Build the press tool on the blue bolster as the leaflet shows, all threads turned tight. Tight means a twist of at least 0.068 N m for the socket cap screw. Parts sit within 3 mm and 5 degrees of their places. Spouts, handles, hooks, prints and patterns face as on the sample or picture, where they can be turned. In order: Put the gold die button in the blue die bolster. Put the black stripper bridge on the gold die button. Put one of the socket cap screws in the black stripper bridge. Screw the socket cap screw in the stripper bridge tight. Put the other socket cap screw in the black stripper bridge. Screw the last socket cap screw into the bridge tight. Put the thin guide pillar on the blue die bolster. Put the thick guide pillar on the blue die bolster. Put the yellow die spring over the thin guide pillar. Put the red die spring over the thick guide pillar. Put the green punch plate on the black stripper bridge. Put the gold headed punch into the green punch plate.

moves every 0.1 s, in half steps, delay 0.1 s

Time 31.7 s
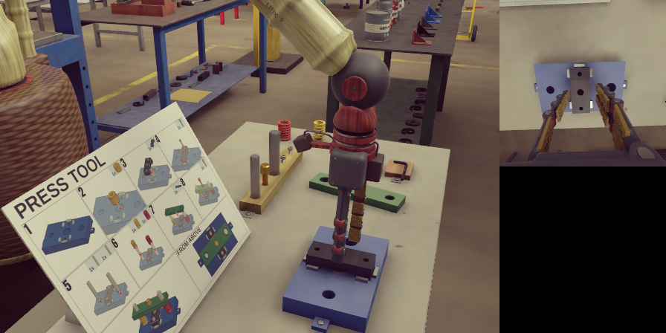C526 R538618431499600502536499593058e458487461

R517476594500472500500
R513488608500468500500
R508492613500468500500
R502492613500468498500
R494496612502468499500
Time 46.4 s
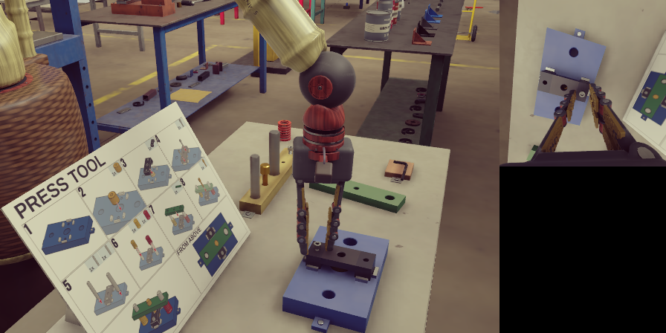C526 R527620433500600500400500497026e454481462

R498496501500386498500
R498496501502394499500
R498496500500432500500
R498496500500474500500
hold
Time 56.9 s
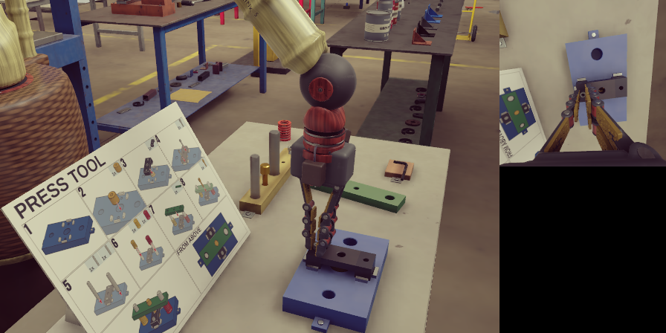C526 R527620432499600500583501444010e454481462

R500490502498614500500
R498490501500614500500
R498490501500606498531
R498490501499568498500
R498490501500526500500
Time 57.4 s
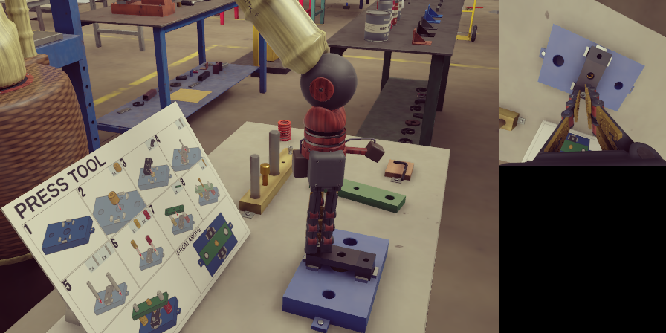C526 R527620433499600500495500400010e454481462

hold
hold
hold
hold
hold
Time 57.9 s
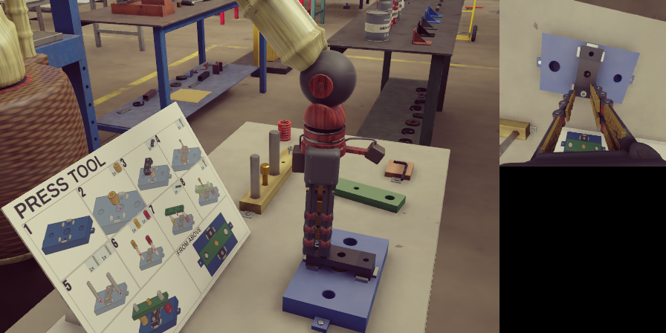C526 R527620433499600500484500401042e454481462

R496496499500492500500
R496496499500454500500
R498496500500412500500
R498498500500390498500
R498498500500386498500
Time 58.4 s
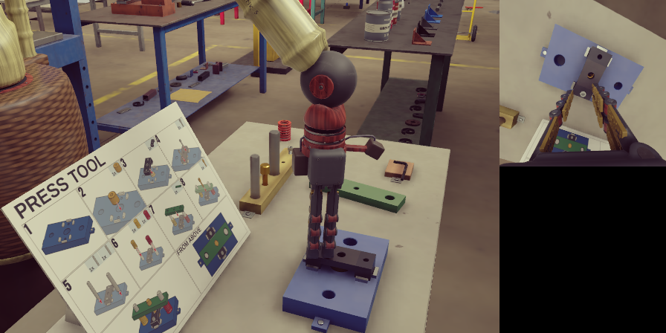C526 R527620433499600500516500401041e454481462

R496496499500386500500
R498496501502386500500
R498496501502386500500
R496496499500386500500
R496496499500386500500
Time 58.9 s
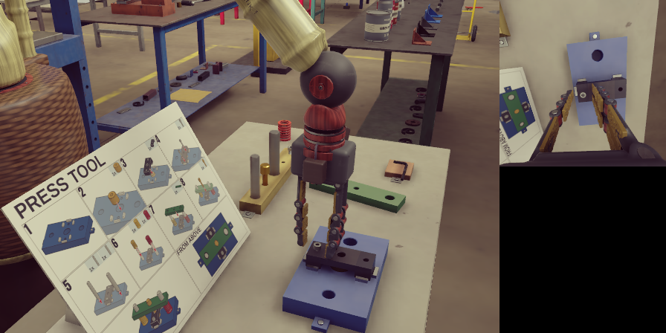C526 R527620433500600500594501465041e454481462

R498496500502386500500
R498498500502388500500
R498496500500388500500
R496496499500386500500
R498496500502386499500
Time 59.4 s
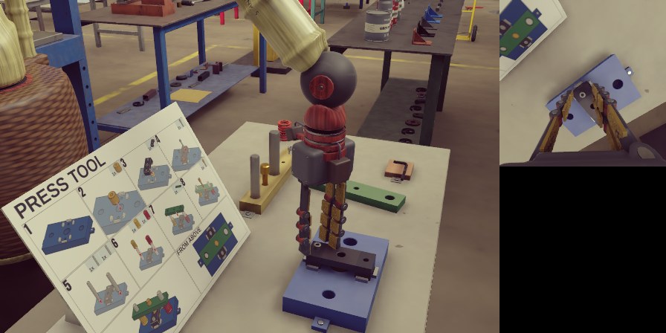C526 R527620433499600500578501562042e454481462

R496498499502386500500
R498496500500386500500
R498496500500386500500
R498496500502386500500
R498496500502386500500
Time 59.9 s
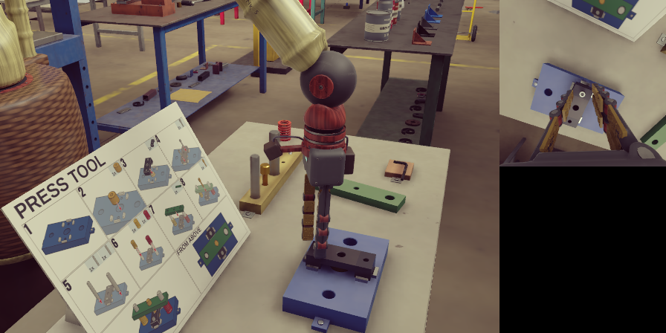C526 R527620433499600500485500599041e454480462

R498496500500386498480
R498496501500386498500
R496496501500386500500
R498496500500386500500
R498498500502386500500
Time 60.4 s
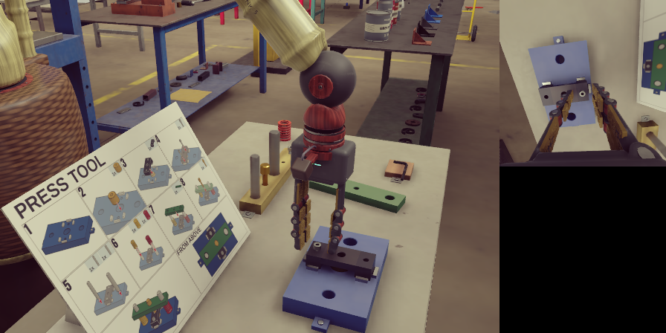C526 R527620433500600500404500527039e454480462

R498498500502386500500
R496496499502386500479
R498494500500386498500
R498496500500394498500
R496496501500434500500
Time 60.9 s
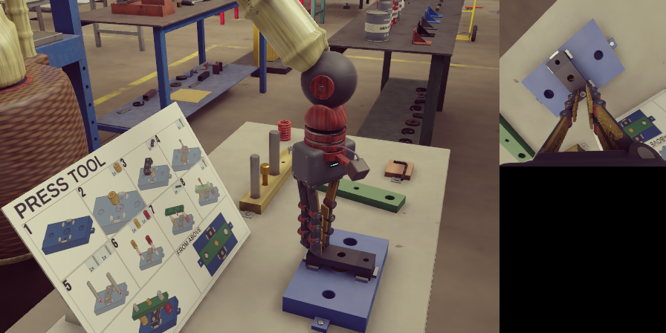C526 R527620433500600500421500438011e454480462

R496498501500474500500
hold
hold
R496498499500548500500
R496498499500594500500
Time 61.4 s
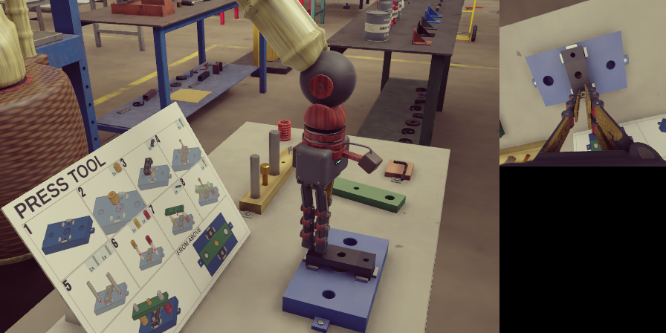C526 R527620433500600500444500417010e454480462

R496498501500614500500
R496496501500614500500
R496496501500614500500
R496496501500614500500
R496496501500614500500
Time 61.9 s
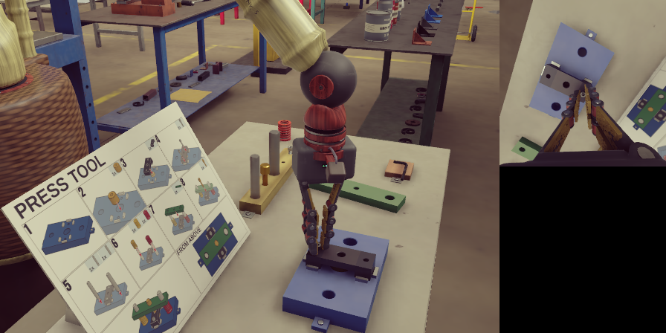C526 R527620432500600500400500498010e454480462

R495496503500614500500
R495496503500614500500
R495496503500616500500
R495496503500616502500
R497496503500614502500
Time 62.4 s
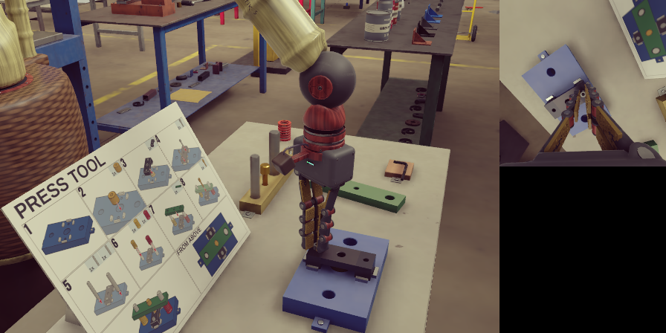C526 R527620432500600500448500585010e453480462

R497496503500614500500
R497496503500614500500
R497496503500614500500
R497496503500614500500
R499496504500614500500
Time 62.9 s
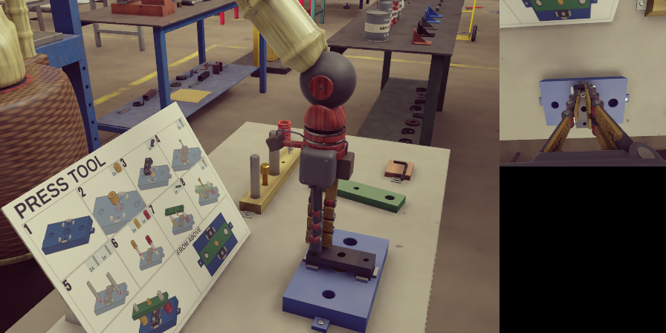C526 R527620432500600500547500588010e454480462

R499496504500614500500
R499496504498614500500
R500496502498614500500
R500496502500614500500
R500496502500614500500
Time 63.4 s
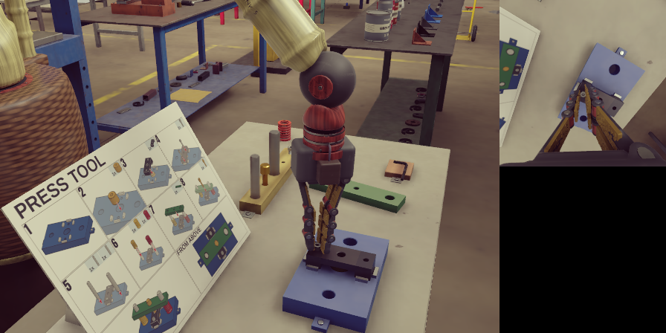C526 R527620433499600500600501493010e454481462

R500496502500614500500
R500496502498614500500
R500496500498614500500
R498496500499614498500
R498496500499614498500
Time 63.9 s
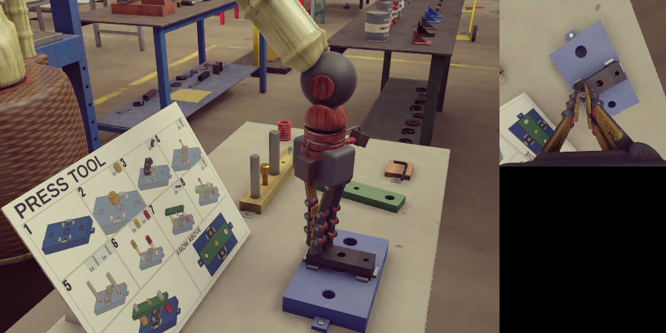C526 R527620433499600500553501415010e454481462

R498496500500606500532
R498496500500568500500
R498496500500526500500
hold
hold
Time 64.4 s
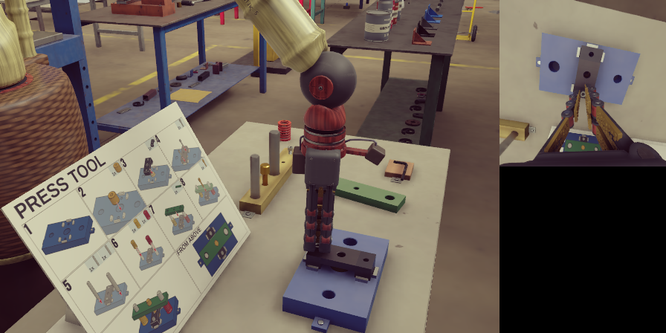C526 R527620433500600500484500401012e454481462

hold
Re511504498
hold
R496496501500492500500
R496496501500454500500
